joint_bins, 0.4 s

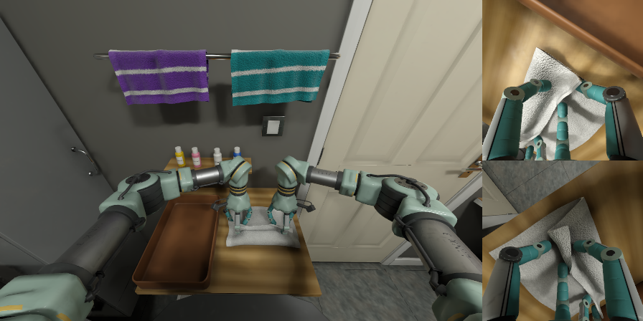R joints 79 31 -92 88 -122 107 84, 483 -158 32, -23 1 -97, -47 87 12, 41, tips 0 -29 146, 25 14 146, -24 14 147. L joints 78 10 -90 76 -126 111 89, 485 12 32, -23 1 -97, 50 86 -11, 42, tips 0 29 147, 25 -14 147, -25 -14 147. Torso joints 397. Base. Head 0 35. Camera 116 -1 599, 82 0 -58, 0 -100 0

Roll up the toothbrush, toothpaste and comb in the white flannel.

130 128 129 130 124 125 131 72 128 128 128 128 128 128 128 128 128 130 129 129 131 124 124 131 73 128 128 128 128 128 128 128 128 128 128 128 128 128 128 128
